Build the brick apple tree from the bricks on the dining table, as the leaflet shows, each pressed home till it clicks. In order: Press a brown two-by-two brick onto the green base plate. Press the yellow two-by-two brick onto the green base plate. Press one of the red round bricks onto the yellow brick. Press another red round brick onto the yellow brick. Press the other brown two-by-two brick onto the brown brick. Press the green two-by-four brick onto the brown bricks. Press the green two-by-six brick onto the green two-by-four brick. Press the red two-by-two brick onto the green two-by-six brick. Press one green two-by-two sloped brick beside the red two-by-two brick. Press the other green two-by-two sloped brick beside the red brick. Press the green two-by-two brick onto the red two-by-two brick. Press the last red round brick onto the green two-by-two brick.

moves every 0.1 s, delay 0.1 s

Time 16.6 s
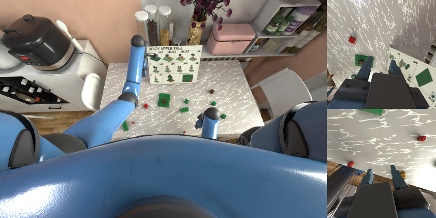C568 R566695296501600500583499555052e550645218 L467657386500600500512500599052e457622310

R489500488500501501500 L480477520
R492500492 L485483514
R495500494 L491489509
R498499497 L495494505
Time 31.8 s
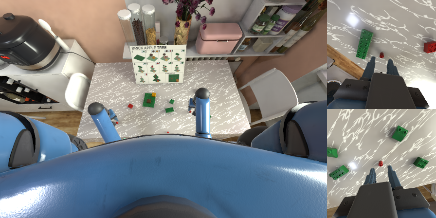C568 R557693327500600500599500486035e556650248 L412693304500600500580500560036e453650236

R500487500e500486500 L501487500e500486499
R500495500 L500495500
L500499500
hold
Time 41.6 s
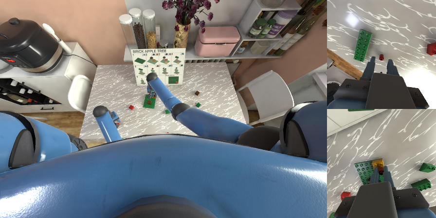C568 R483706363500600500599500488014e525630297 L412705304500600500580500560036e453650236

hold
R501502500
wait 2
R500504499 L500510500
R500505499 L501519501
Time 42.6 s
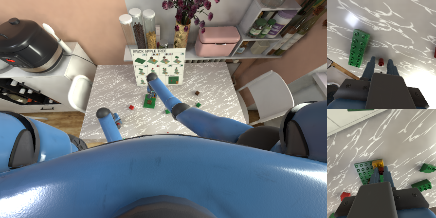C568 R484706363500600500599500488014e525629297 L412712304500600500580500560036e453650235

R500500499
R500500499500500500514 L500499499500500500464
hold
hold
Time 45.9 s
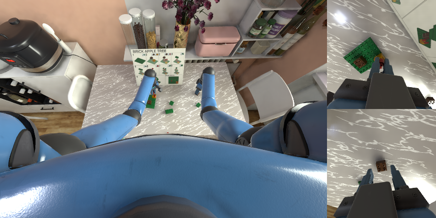C568 R578704374500600500565500576051e564636296 L480703368500600500578500562015e460636291

L500501500
R500500499500499500500
L500500500
hold
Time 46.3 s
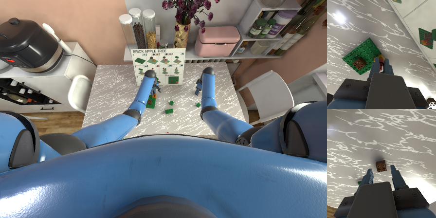C568 R578705374500600500565500576051e564636296 L480704369500600501578500562015e460636291

hold
hold
L500500498
L501501497
hold
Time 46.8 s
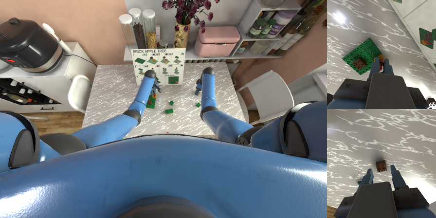C568 R578705374500600500565500576051e564636296 L480704368500600501578500562015e460636291

L500501499
L499501500
L499502501
L499502501
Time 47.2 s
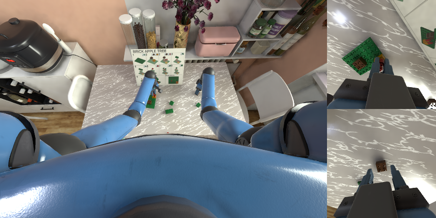C568 R578705374500600500565500576051e564636296 L480705368500600501578500562015e460637291

L499502501
L499504500
L499505500
L499506500
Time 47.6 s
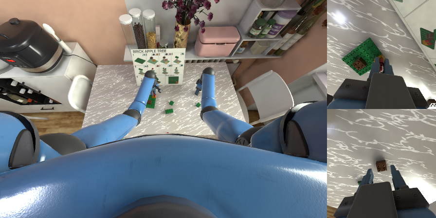C568 R578705375500600500565500576051e564636297 L480705369500600501578500562015e460636292

hold
hold
L499505499
L499504499
L499503500
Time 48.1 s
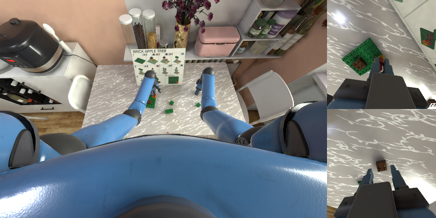C568 R578705375500600500565500576051e564636297 L480705369500600501578500562015e460636292

L499502500
L499501500
L499500500
L499498500
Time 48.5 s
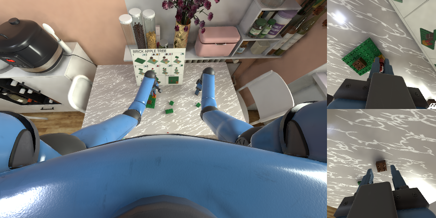C568 R578705374500600500565500576051e564636296 L480705369500600501578500562015e460636291

L499497501
L499497501
hold
hold
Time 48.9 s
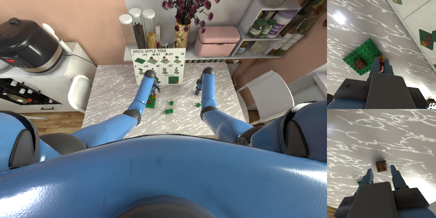C568 R578705374500600500565500576051e564636296 L479704369500600501578500562015e460636291

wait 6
L501500499
L502501498
L502501498
hold
L500500500
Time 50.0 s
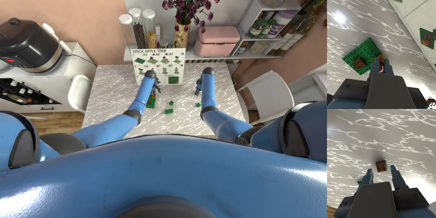C568 R578705374500600500565500576051e564636296 L480705368500600501578500562015e460636291

L499502500
hold
L499502501
L499503500
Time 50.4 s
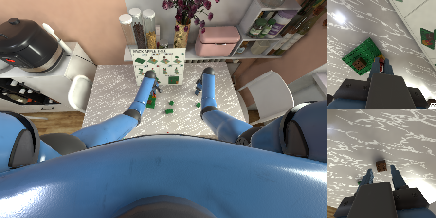C568 R578705374500600500565500576051e564636296 L480705368500600501578500562015e460636291

L499505500
hold
L499506499
hold
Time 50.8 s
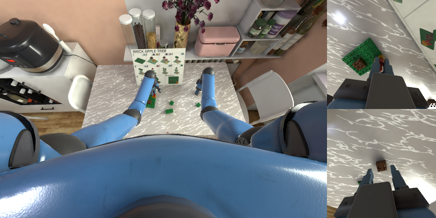C568 R578705375500600500565500576051e564636297 L480705369500600501578500562015e460636292

L499506499499500500500
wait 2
L499505499
L499504499
L499503499
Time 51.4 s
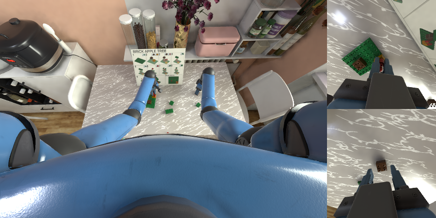C568 R578705375500600500565500576051e564636297 L480705369500600501578500562015e460636292

L499501499
hold
L499499500
L499497501
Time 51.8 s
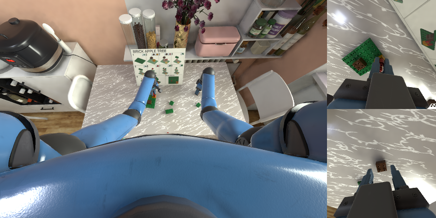C568 R578705374500600500565500576051e564636296 L480705368500600500578500562015e460636291

L499496502
hold
hold
hold
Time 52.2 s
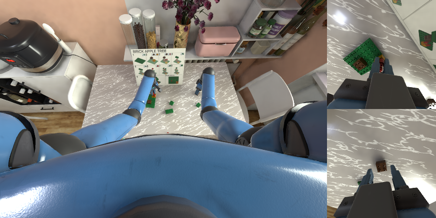C568 R578705374500600500565500576051e564636296 L479704369500600500578500562015e460636292

hold
L500499500
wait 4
L501501499
hold
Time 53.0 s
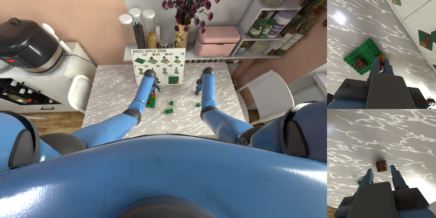C568 R578705374500600500565500576051e564636296 L479704369500600500578500562015e460636292

L500502500
L499502500
L499502501
L499502501
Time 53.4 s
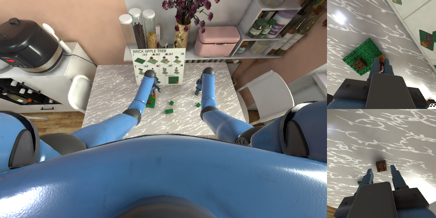C568 R578705374500600500565500576051e564636296 L479705369500600500578500562015e460636292

L499503500
L499504500
hold
hold
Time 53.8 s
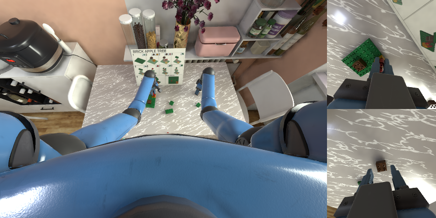C568 R578705374500600500565500576051e564636296 L479706370500600500578500562015e460635293

L500502499
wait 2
R500509501 L500504499
R500519501 L500505499
R500519501 L500503499
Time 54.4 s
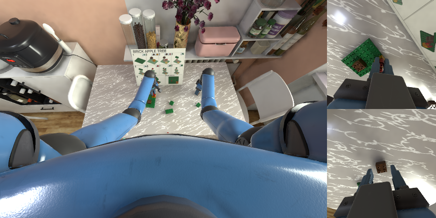C568 R578708375500600500565500576051e564636297 L479706370500600500578500562015e460635293

R500513501 L500500499
R500506501
hold
hold
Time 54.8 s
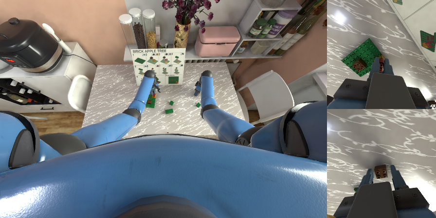C568 R578713374500600500565500576051e564635298 L479706369500600500578500562015e460635292

R499500499500499500460 L500500500500500500514
R500500499500499500460
R500500500500500500460
R500500500500501500460
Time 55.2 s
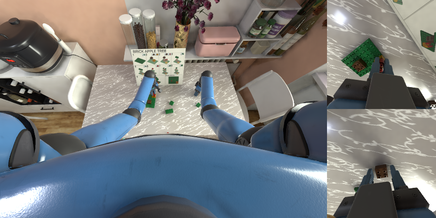C568 R578712375500600500564500577042e564635298 L479706369500600500578500562015e460635293

R500500500500500500465
hold
R500498500 L500498499
R500491500 L500490499
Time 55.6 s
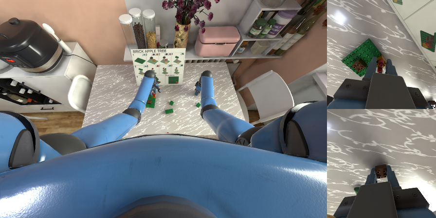C568 R578712374500600500564500577030e564635298 L479706369500600500578500562029e460635293

R499482500 L498483499
R495477498 L493481494500501500500
R488477496500498500500 L486484487500501500523
R474484494500495500500 L475491479500502500500
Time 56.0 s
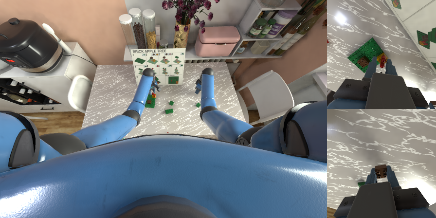C568 R576705374500600500564500577030e563636296 L477699367500600500579500561029e459637290

R460491492500493500500 L465497472500503500500
R451495489500492500500 L460501467500503500500
R448496489500492500500 L459502466499503500500
R447497489499492501500 L459502466499503500500
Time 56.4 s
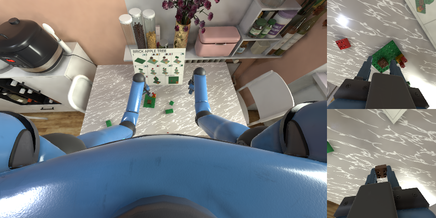C568 R558701370501600501555499583030e558640291 L462698355500600501581499558052e453644277

R448497488499491501500 L459502466500503501500
R448497488500491501500 L459503465500503501500
R447496489500491501500 L459502465499503500500
R447496489500491500500 L459502466499503500500
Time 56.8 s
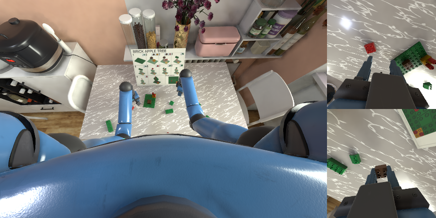C568 R535699365500600500544500590030e550641287 L443699339500600501584499554052e447649261

R447496489500491500500 L459503466500503501500
R448497488500491501500 L459503466500503501500
R448497488500491501500 L459502466500503501500
R447496489500491500500 L458502466499503501500
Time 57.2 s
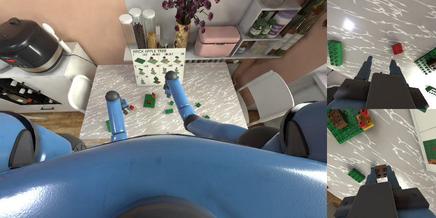C568 R511698360500600500531500595030e542641286 L425700324500600501587499550052e447650249

R447496489500491500500 L458502466499503501500
R448499489500492501500 L459502467500503500500
R450501490500492501500 L460502467500503500500
R456505490500493500500 L464503471499503501500
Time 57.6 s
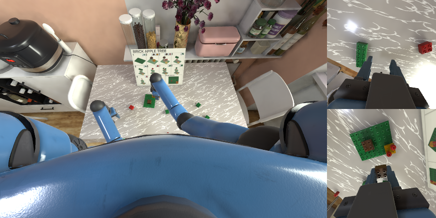C568 R488697355500600500518500598030e532638287 L407701309501600501589499546052e449650242

R464508492500494500500 L470504477
R476511495500496501500 L480507485500501501500
R486512497500497501500 L490509492500501501500
R493510498 L496508497
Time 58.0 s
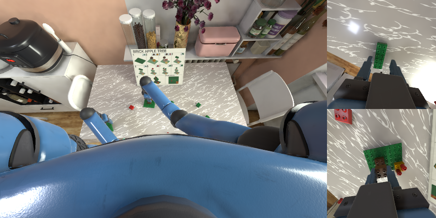C568 R474701352500600500510500600030e524634290 L397703300500600501590499543052e451650242

R497507500
hold
R500501500 L500500500
hold
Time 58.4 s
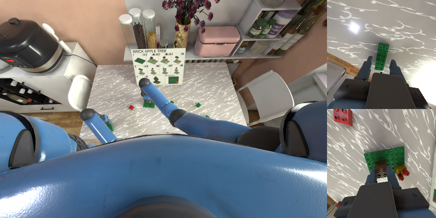C568 R472704352500600500509500600030e522633290 L396705300500600500590500543052e451650241

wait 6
R500501499
R500502499
R499503500
R498502500
R498501500
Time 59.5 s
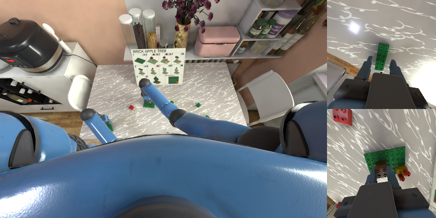C568 R472705352500600500509500600030e522632290 L396705300500600500590500543052e451650241

R499502500
R500506500
R500510500
R500510500
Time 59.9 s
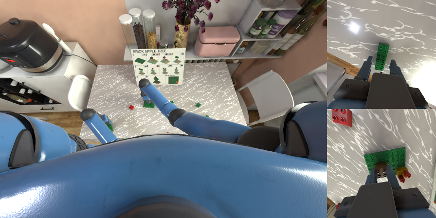C568 R472706352500600500509500600030e521632291 L396705300500600500590500543052e451650242

R500510500
hold
hold
R500505500
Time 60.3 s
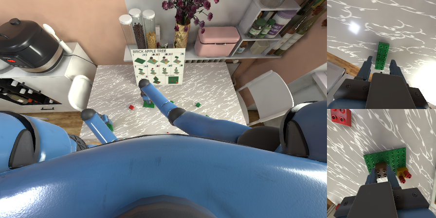C568 R471706353500600500509500600030e520631293 L395705300500600501590500543052e450650242

R500501500500500500513
R500500500 L499500501
hold
hold
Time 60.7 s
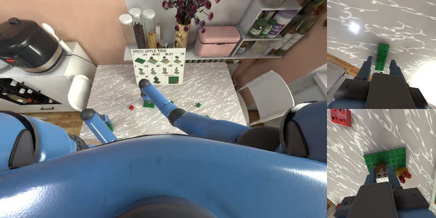C568 R472706352500600500509500600041e521632291 L396705299500600500590500543052e451650241

R500497499
R500490500
R502484500
R508482496500498500500
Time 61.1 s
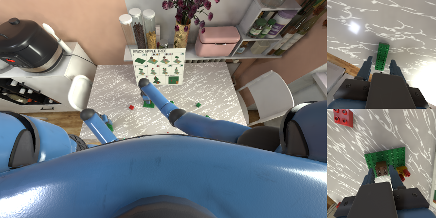C568 R472703352500600501509499600043e521632291 L395705300500600500590500543052e451650242

R516485491500497500508
R529491486500495500500
R540498481499492500500
R545503477499490500500
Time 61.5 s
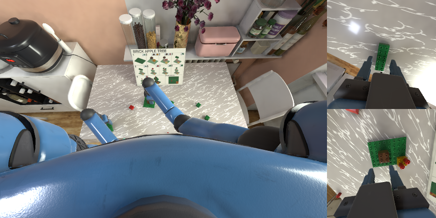C568 R481698347500600501502499600049e528638284 L396705300500600500590500543052e451650241

R547505477500490500500
R546506477500491499500
R543505478500492499500
R537505481500493499500
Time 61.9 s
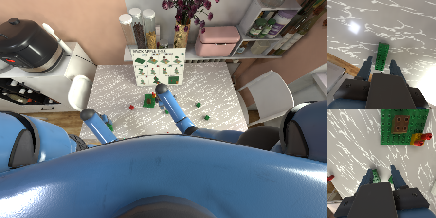C568 R501700337500600500488499599051e541646271 L395705300500600500590500543052e450650242

R529505485500494500500
R521507490499495500500
R513509494
R507508497500499499500
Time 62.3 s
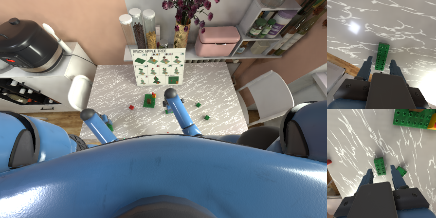C568 R513702332499600500480500598051e549649261 L395705300500600500590500543052e450650242

R503506498
R501503499
hold
R500500500
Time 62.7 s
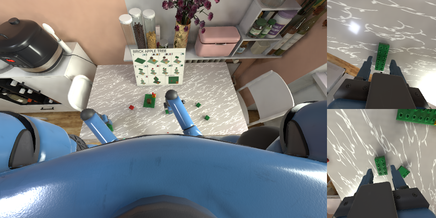C568 R514705331500600500479500598051e550649259 L396705300500600500590500543052e451650242

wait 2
R500510500
R500519500500499500500
R500518500
R500513500
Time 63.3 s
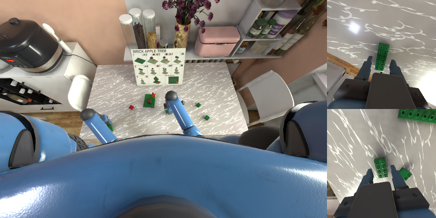C568 R514709331500600500479500598051e550649259 L396705300500600500590500543052e451650242

R500507500
hold
hold
R500499499500500500460
R500500499500500500460
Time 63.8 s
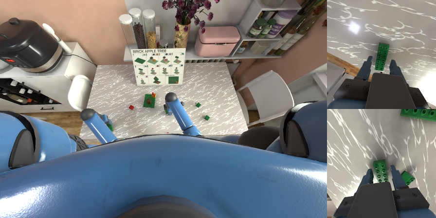C568 R514713331500600500478500598051e550649260 L396705300500600500590500543052e451650241

R500500500500500500460
hold
hold
R500500500500500500464
